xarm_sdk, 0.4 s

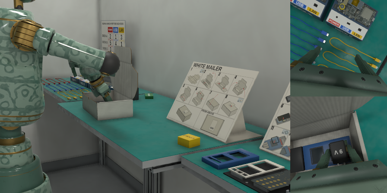R 466 -51 56, 49 -2 -87, -5 -100 -1, 53. L 524 635 106, 29 11 -95, 28 -96 -2, 110. Base. Camera -182 -1698 450, 44 88 -20, 89 -45 0
right.set_servo_cartesian([465.5, -50.9, 55.9, -179.5, -29.5, -3.0])
right.set_gripper_position(411)
left.set_servo_cartesian([524.2, 635.1, 105.7, -178.6, -17.8, 15.6])
left.set_gripper_position(850)
base.move(0.0, 0.0, 0.0)

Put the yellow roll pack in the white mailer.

right.set_servo_cartesian([465.6, -51.6, 78.5, -179.5, -29.5, -3.0])
right.set_gripper_position(403)
left.set_servo_cartesian([524.2, 635.0, 105.8, -178.6, -17.8, 15.6])
